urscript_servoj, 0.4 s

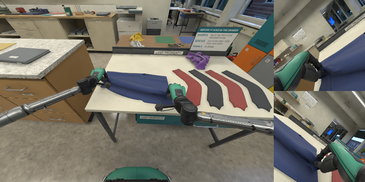R joints 74 64 -94 130 -13 -71 99, 533 -187 833, 57 -5 -82, 82 -6 57, 0, tips 17 35 125, 21 49 125, 8 50 126, -12 47 122, -28 49 109. L joints 65 54 -72 98 -4 -37 81, 680 218 829, 57 -4 -82, -82 7 -57, 1, tips 16 -35 125, 22 -51 126, 6 -50 126, -13 -47 122, -28 -49 109. Torso joints 187. Base. Head 0 35. Camera 172 0 1232, 69 0 -73, 0 -100 0
servoj([1.2866, 1.1226, -1.6430, 2.2635, -0.2345, -1.2325, 1.7208]) # right
rq_move(255) # right
set_thumb([0.017, 0.035, 0.125]) # right
set_index([0.021, 0.049, 0.125]) # right
set_middle([0.008, 0.050, 0.126]) # right
set_ring([-0.012, 0.047, 0.122]) # right
set_little([-0.028, 0.049, 0.109]) # right
servoj([1.1300, 0.9477, -1.2502, 1.7051, -0.0656, -0.6524, 1.4075]) # left
rq_move(253) # left
set_thumb([0.016, -0.035, 0.125]) # left
set_index([0.022, -0.051, 0.126]) # left
set_middle([0.006, -0.050, 0.126]) # left
set_ring([-0.013, -0.047, 0.122]) # left
set_little([-0.028, -0.049, 0.109]) # left
set_torso([0.187])
set_base([0.000, 0.000, 0.0000])
set_head([-0.0001, 0.6191])

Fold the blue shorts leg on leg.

servoj([1.3794, 1.1264, -1.5532, 2.2534, -0.0208, -1.2019, 1.5949]) # right
set_thumb([0.020, 0.074, 0.105]) # right
set_index([0.018, 0.027, 0.114]) # right
set_middle([0.005, 0.039, 0.120]) # right
servoj([1.2042, 0.9389, -1.2695, 1.6891, 0.0755, -0.6640, 1.3113]) # left
rq_move(255) # left
set_thumb([0.020, -0.075, 0.104]) # left
set_index([0.018, -0.027, 0.114]) # left
set_middle([0.005, -0.038, 0.119]) # left
set_ring([-0.012, -0.048, 0.122]) # left
set_little([-0.027, -0.048, 0.109]) # left
set_base([0.000, 0.000, -0.0001])
